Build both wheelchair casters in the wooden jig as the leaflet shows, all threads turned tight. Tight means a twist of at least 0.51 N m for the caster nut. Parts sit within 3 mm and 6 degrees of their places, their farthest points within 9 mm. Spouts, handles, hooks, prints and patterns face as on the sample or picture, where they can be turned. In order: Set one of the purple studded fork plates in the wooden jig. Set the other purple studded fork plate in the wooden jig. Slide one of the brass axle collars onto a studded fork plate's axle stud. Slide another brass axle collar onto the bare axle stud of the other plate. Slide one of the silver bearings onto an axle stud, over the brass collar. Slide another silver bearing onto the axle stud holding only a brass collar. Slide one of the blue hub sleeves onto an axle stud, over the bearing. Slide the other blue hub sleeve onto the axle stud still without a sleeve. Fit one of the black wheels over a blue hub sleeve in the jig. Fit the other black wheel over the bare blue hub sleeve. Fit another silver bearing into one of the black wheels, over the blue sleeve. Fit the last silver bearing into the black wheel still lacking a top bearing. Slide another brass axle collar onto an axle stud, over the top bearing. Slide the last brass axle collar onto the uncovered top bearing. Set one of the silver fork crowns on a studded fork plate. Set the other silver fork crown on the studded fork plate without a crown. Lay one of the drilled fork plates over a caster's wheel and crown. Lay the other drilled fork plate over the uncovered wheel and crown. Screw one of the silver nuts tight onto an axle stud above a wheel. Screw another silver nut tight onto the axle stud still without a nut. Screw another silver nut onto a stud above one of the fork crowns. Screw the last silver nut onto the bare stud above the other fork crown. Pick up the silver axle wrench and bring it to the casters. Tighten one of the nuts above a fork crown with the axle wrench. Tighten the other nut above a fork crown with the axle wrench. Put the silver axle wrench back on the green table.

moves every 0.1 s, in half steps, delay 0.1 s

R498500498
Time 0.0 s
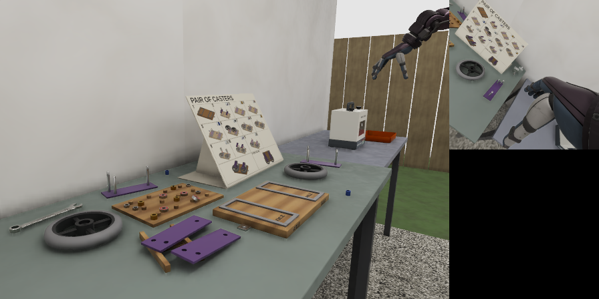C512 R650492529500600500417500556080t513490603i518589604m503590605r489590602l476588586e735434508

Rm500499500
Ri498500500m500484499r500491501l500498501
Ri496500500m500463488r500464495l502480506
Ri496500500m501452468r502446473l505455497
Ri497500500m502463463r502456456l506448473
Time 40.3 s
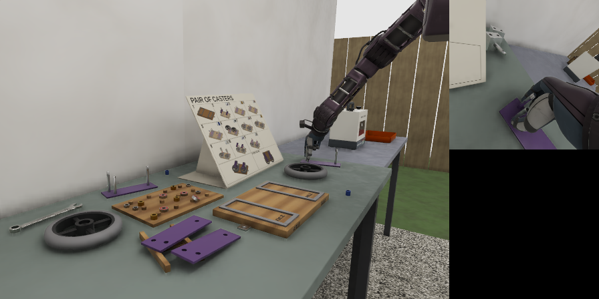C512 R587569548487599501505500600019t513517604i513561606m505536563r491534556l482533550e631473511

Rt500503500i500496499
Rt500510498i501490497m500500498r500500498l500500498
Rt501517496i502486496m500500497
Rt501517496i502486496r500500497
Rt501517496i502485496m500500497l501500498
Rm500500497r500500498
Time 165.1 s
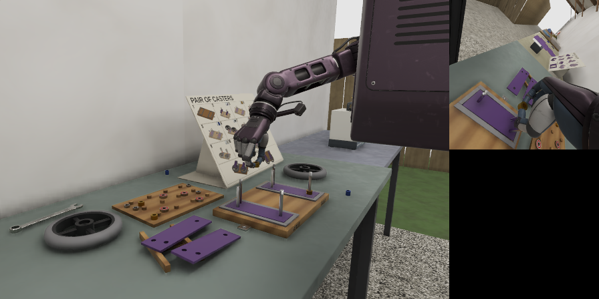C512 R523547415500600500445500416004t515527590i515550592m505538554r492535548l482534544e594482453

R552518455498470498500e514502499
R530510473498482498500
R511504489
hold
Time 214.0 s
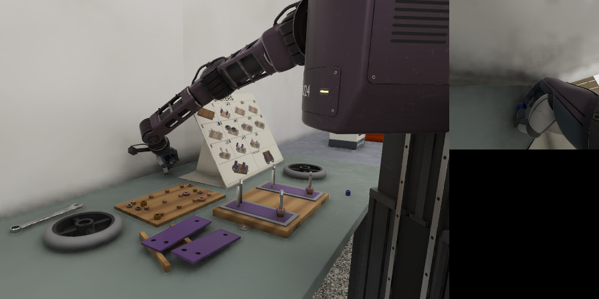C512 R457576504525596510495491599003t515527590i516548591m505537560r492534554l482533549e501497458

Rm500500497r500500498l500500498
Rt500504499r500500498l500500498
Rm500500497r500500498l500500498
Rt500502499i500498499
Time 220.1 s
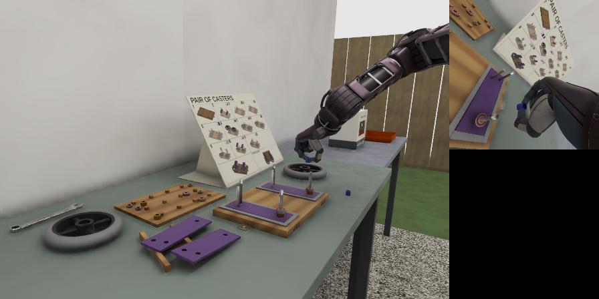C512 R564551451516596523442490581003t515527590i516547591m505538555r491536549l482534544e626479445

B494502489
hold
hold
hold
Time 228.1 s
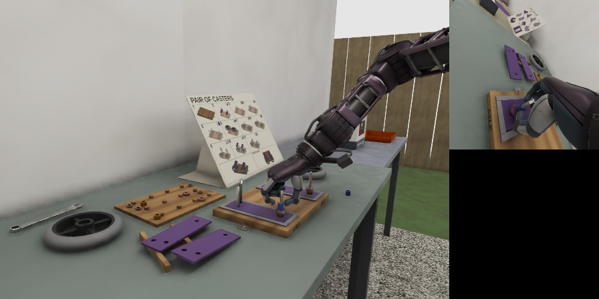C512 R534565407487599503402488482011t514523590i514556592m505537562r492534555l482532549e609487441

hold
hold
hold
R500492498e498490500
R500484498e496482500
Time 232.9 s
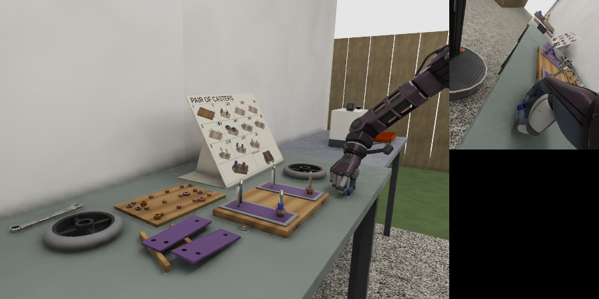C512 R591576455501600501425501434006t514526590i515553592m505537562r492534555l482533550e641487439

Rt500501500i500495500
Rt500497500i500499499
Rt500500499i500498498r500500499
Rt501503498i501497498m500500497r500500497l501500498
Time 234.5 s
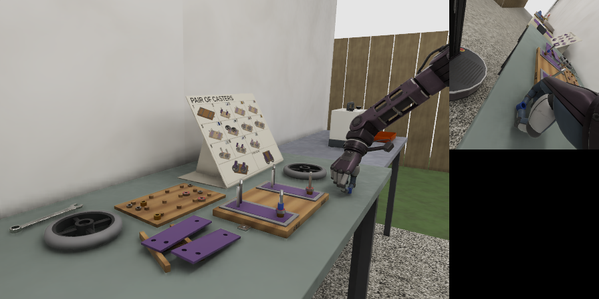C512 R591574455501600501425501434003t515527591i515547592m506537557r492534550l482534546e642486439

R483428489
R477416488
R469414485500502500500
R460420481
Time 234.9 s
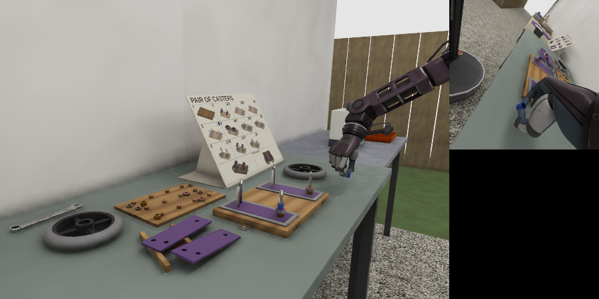C512 R588560454501600501425501434003t515527591i515547592m506537557r492534550l482534546e648482437

R446442475
R431464468498502500500
R416488463
R412502462
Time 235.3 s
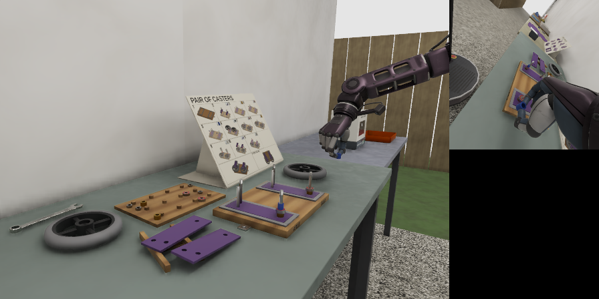C512 R577548449501600501424501435003t515527591i515547592m506537557r492534550l482534546e647480438

R423512465500502500500
R439514473
R466510483
hold
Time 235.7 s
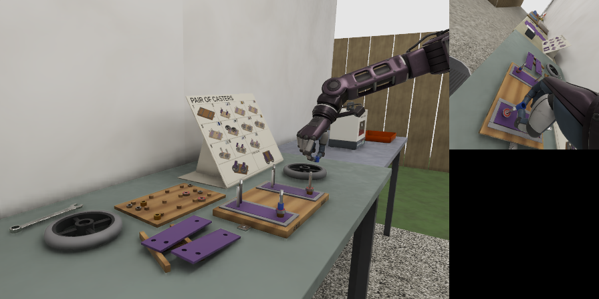C512 R561549443501600500423501436003t515527591i515547592m506537557r492534550l482534546e635480441

hold
hold
R500498498
hold
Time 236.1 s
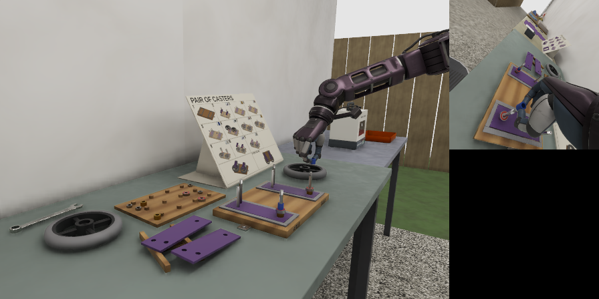C512 R560550442501600500423501436003t515527591i515547592m506537557r492534550l482534546e634481441

R498502498
R498508498502500502500
R498514498502500504500
R498516498
R498518498500500504500
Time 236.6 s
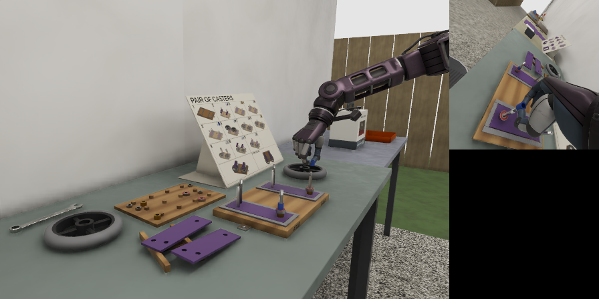C512 R560551442499600501423500436003t515527591i515547592m506537557r492534550l482534546e634481441

R498516498
R498514498
R500510498
R500506498
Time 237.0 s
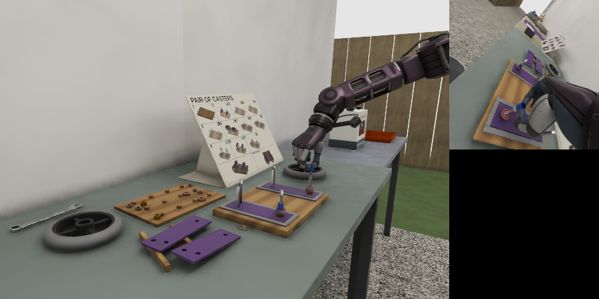C512 R559555442498600501423499436003t515527591i515547592m506537557r492534550l482534546e633483441

R500504498
hold
hold
hold
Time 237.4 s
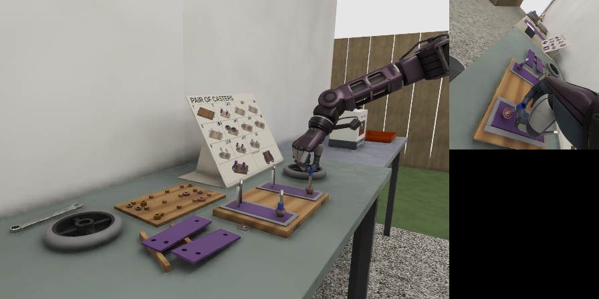C512 R559556442497600501423499436003t515527591i515547592m506537557r492534550l482534546e633483441

R500504498
R500508498
R500516496
R500524496
R500528498e486506501
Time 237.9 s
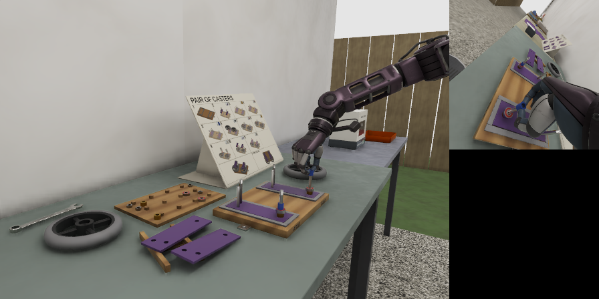C512 R559558442498600501423499436003t515527591i515547592m506537557r492534550l482534546e632484441

R500530498
R500526498
R500522498
R500514498
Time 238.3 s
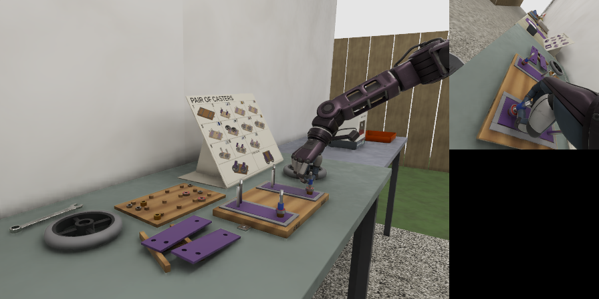C512 R559564442498600501423499436003t514527591i515547592m506537557r492534550l482534546e629486441

R500508498
hold
hold
hold
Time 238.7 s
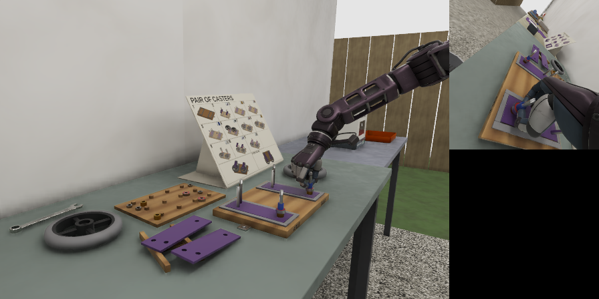C512 R559567443497600501423499436003t514527591i515547592m506537557r492534550l482534546e629487441

Ri500498499
Rt501500500i500499500
Rt500498500i500502500
Rt500495500i500505500
Rt499494500i499509500m500500501r500500501l500500501
Rt500496500m500500503r500499502l500499502
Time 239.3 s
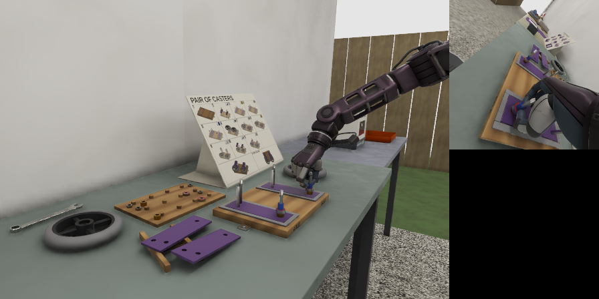C512 R559567443498600501423499436007t514524591i515550592m506537557r492534550l482534546e629487441

Rt500501500i499504500m500500504r500499503
Rt500502500m500500504l501499502
R500498496r500500502
R500496496r500500502l500500501
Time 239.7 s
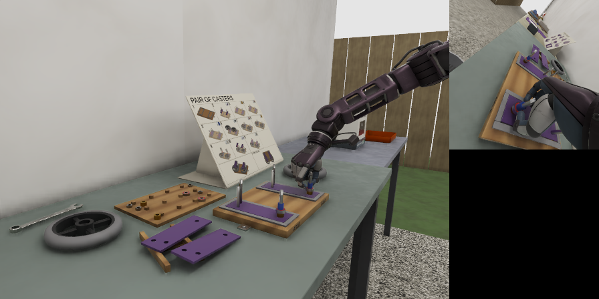C512 R559567443498600501423499436011t514523591i514556592m506537561r492533553l482533548e629487441

R500494498l500500501
R500492498l500500501
R500488498l500500501
R500486498m500500501
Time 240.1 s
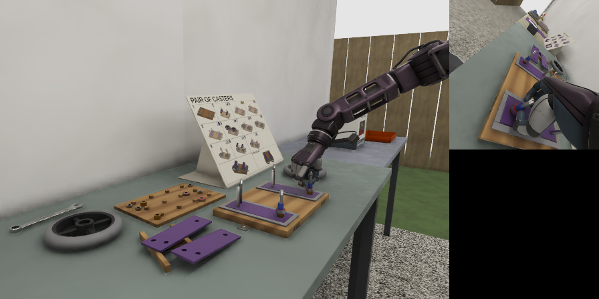C512 R559565442498600501423499436011t514523591i514556592m506537562r492533555l482532549e629487441

R500490498
R500494498
hold
hold
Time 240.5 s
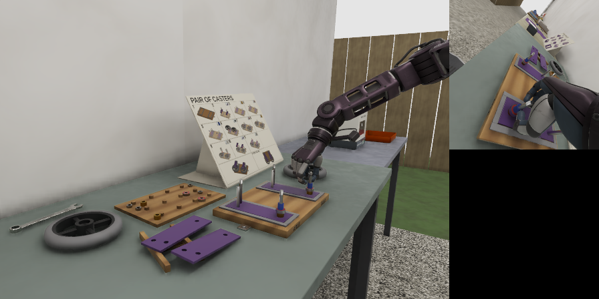C512 R559564442498600501423499436011t514523591i514556592m506537563r492533555l482533550e630486441

hold
R500492498t499490500i499512499
R500484498t498488501
R500468498t498489501i499510500
R500458502t498495500
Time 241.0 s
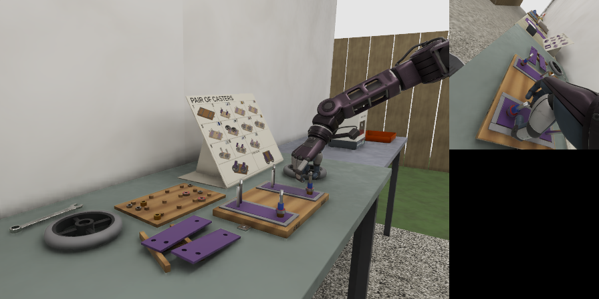C512 R559562442498600501423499436025t513514591i513566591m506537563r492533555l482533550e630485441

R502462518500504500500t499498499
R503478534500506498500
R504496550500508498500t501500500
R505508552500510498500t501500500
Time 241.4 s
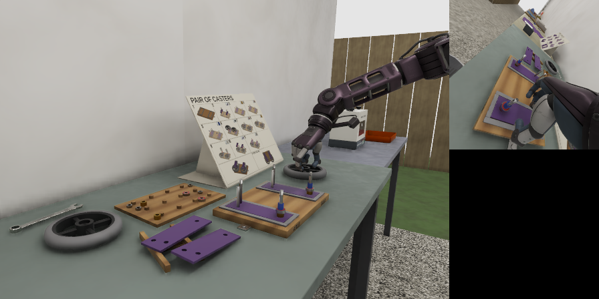C512 R560555448498600501421499438029t512511591i513568592m506537563r492533555l482533550e632483441

R503510534
R501504512
hold
hold
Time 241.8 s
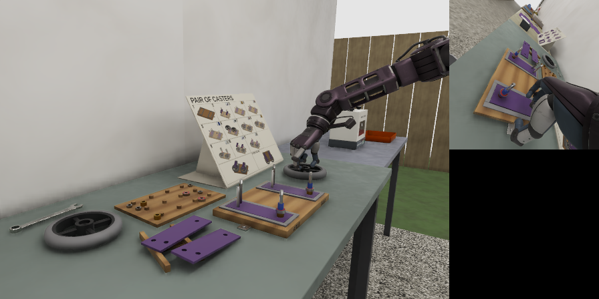C512 R560557454499600501419499441029t513511591i513568592m506537563r492533555l482533550e630485441

hold
hold
B501497500
B505488499
B511475497
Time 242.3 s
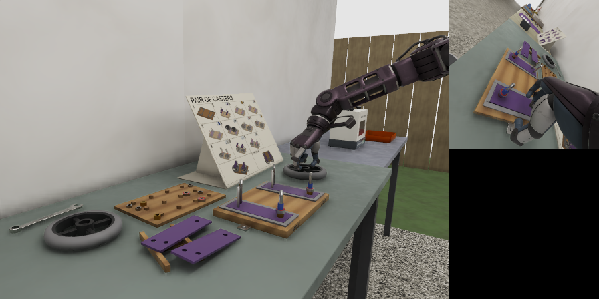C512 R561557454499600501419500441029t513511591i513568592m506537563r492533555l482533550e631484442

B516463495
B519455495
B521452495
B520453494
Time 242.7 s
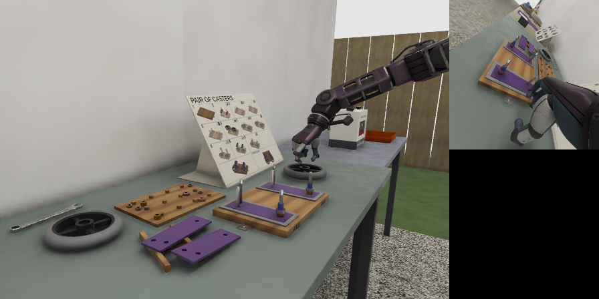C512 R567557477499600501418499443029t513511591i513568592m506537563r492533555l482533550e636485463

B518457494
B515465496
B510476498
B505489499
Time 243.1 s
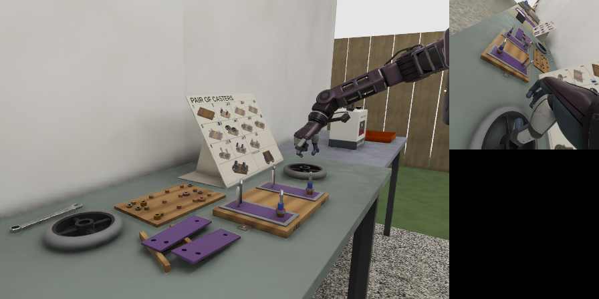C512 R572557494499600501417499444029t513511591i513568592m506537563r492533555l482533550e641484477

hold
hold
hold
hold
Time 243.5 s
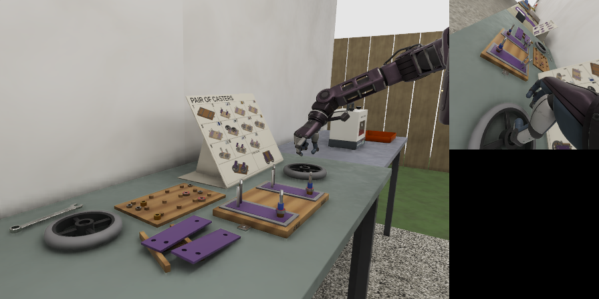C512 R572557494499600501417500444029t513511591i513568592m506537563r492533555l482533550e642484480

hold
hold
hold
R500500504500502500500
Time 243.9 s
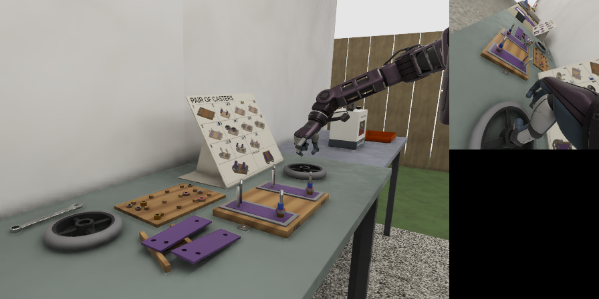C512 R572557495499600501417500444029t513511591i513568592m506537563r492533555l482533550e642485480

R503506516
R504510528500504498500
R505514538500508498500
R506514542500508498500
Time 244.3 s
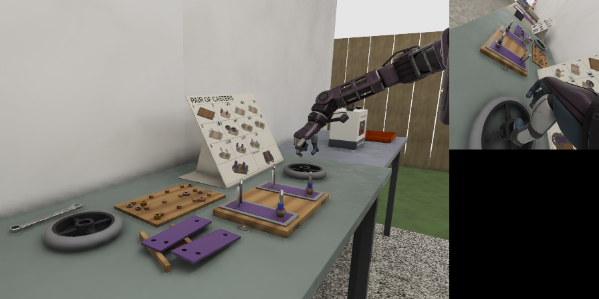C512 R573559499500600501416500446029t513511591i513568592m506537563r492533555l482533550e640486480

R505512538500506500500
R504508522500504500500
hold
hold
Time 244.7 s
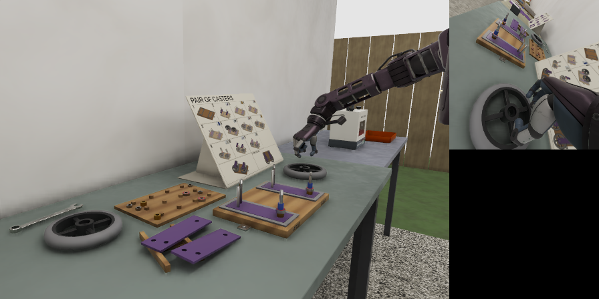C512 R574561506500600500414500449029t513511591i513568592m506537563r492533555l482533550e636488480

R500498498
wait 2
R500502498
R500508496
R498516496
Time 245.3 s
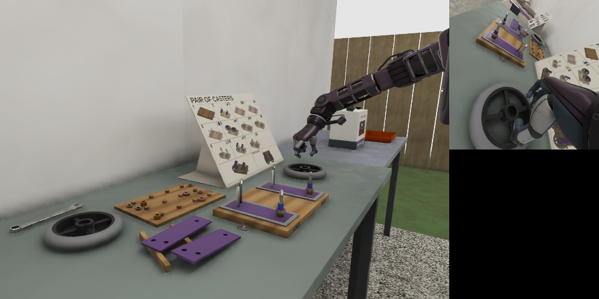C512 R574561506500600500414500449029t513511591i513568592m506537563r492533555l482533550e636488480

R497524494
R497532494500498500500
R500536496
R500536498
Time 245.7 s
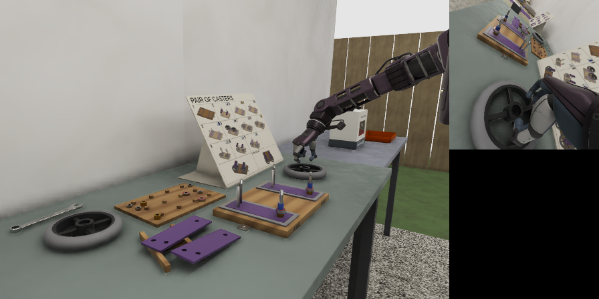C512 R573566505500600500414500449029t513511591i513568592m506537563r492533555l482533550e634491480

R500530498
R500522498
R500512496
R500504496
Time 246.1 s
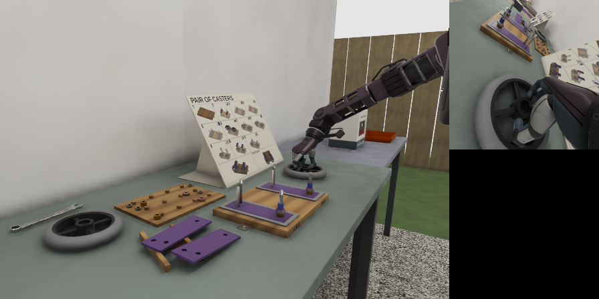C512 R573573505500600500414500449029t513511591i513568592m506537563r492533555l482533550e631496479

hold
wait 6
Rt501505500i501495500
hold
Rt501505500i501495500
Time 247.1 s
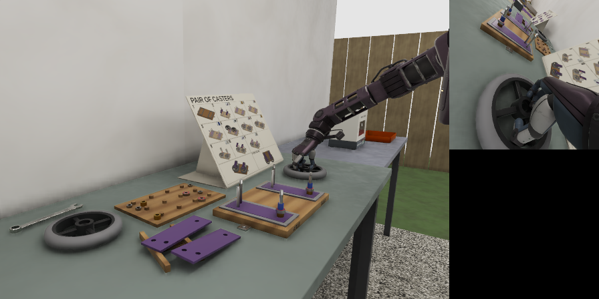C512 R573574505500600500414500449028t513512591i513567592m506537563r492533555l482533550e631496479

R502498496i500495500
Rt500498500i500495500
Ri500499500
R500498498t500501499i501497498m500500499
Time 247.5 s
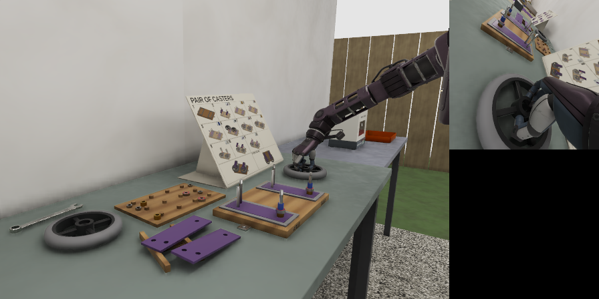C512 R573574505500600500414500449021t514514591i514560592m506537563r492533555l482533550e632496479

Rt500506498i501494497m500500497r500500498l501501498
Rt500509498i501491496
Ri501492497m500500497r500500497
Rt501509498i502490497m500500497l500500498
Rr500500498
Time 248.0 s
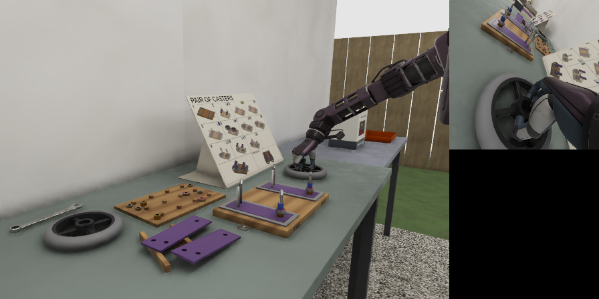C512 R573574505500600500414500449019t513516590i514559591m506537560r492533553l483533548e632496479

Rt501509498m500500497r500500498l500500498
Rr500500498l500500498
hold
R500498498m500500498r500500498l500501498
R500496498
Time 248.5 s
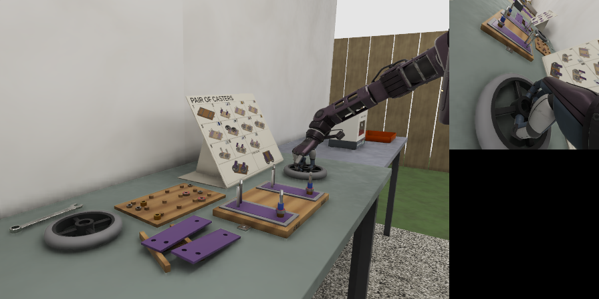C512 R573574505500600500414500448018t514517591i515559591m506537556r492533550l482533545e632496479

R500494498
R500490498m500501498r500501499l500501499
R500486498
R500480496
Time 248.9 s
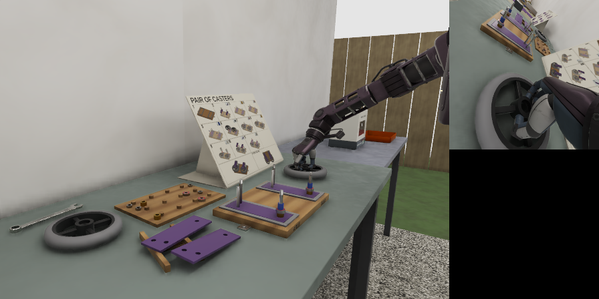C512 R573572505500600500414500449019t514517591i515559592m506538553r492534548l482535543e632495479

R500478496
R500476498r499501499
R502478498
hold
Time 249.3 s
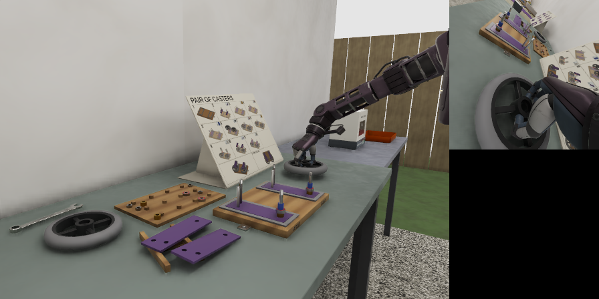C512 R573569505500600500414500449019t514517591i515559592m506538553r492535548l482535543e633493479

hold
R500496498
hold
hold
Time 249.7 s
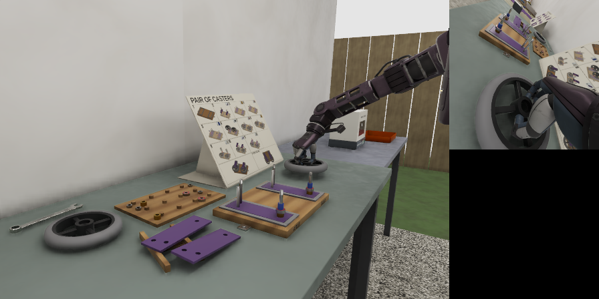C512 R573568505500600500414500448019t514517591i515559592m506538553r491535547l482535543e634493479

R497486490
R496472482500502500500
R495450470500506500500
R494434460500506500500
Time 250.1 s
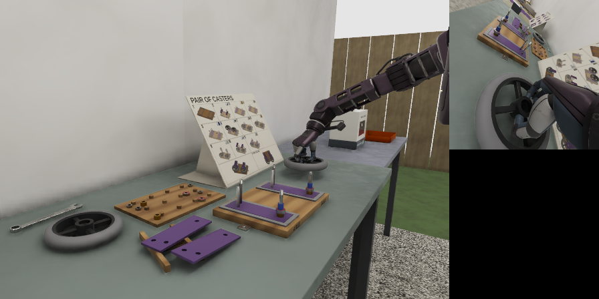C512 R573565503500600500414500449019t514517591i515559592m506538553r491535547l482535543e636491480

R492422453500508500500e542454500
R489420449500508500500e538456499
R488432439500510500500
R488448429498512500500
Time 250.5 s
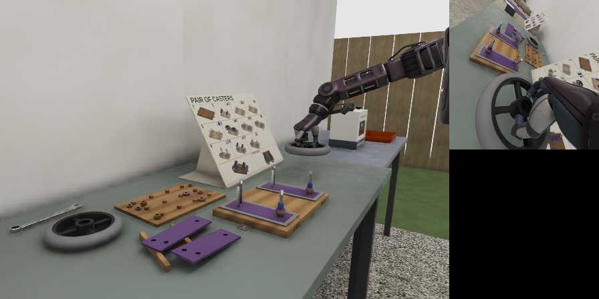C512 R571550494500600501411500454019t514517591i515559592m506538553r491535547l482535543e644482480

R485468417498514500500
R480484409500514500500
R479494405500516500500
R479496401498516500500
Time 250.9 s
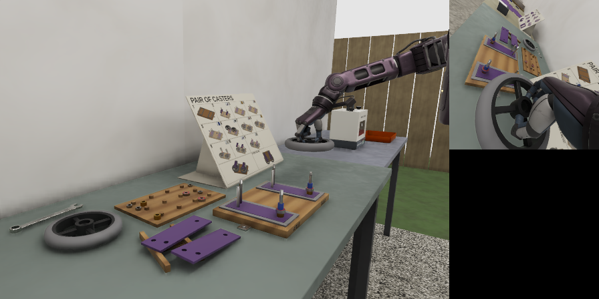C512 R567544477500600501407500463019t514517591i515559592m506538553r491535547l482535543e650479478

R481500401498516500500
R481504403498516500500e472498506
R481510405498516500500
R482516409500516500500
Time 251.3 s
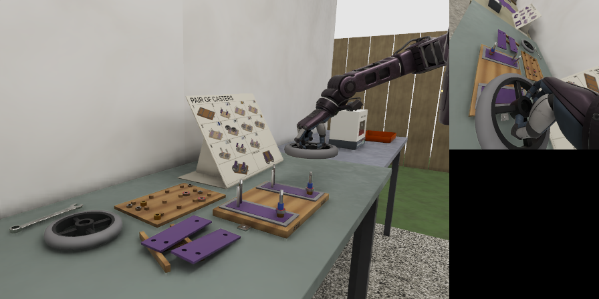C512 R563545457500600500403500474019t514517591i515559592m506538553r491535547l482535543e647479479

R485520421500514500500
R487516441500512500500
R491508465
R497502486
